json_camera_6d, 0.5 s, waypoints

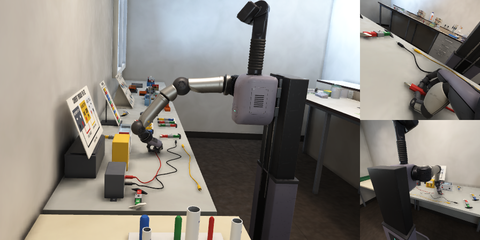R -133 170 1748, -13 78 61, 98 2 19, 2, tips 15 28 89, 16 48 91, 5 38 52, -8 32 52. Base. Camera 568, 6 -97 -23
{"arm": {"position": [-0.133, 0.170, 1.748], "rotation": [-0.136, -0.627, 0.767, 0.981, 0.020, 0.190], "gripper": 0.002, "thumb": [0.015, 0.028, 0.089], "index": [0.016, 0.048, 0.091], "middle": [0.005, 0.038, 0.052], "ring": [-0.008, 0.032, 0.052]}, "base": [0.000, 0.000, 0.000]}

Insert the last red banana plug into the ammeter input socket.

{"arm": {"position": [-0.130, 0.123, 1.727], "rotation": [-0.220, -0.612, 0.759, 0.956, 0.017, 0.291], "gripper": 0.000, "thumb": [0.016, 0.034, 0.087], "index": [0.017, 0.041, 0.088], "middle": [0.005, 0.038, 0.052], "ring": [-0.008, 0.031, 0.052]}, "base": [0.000, 0.000, 0.000]}
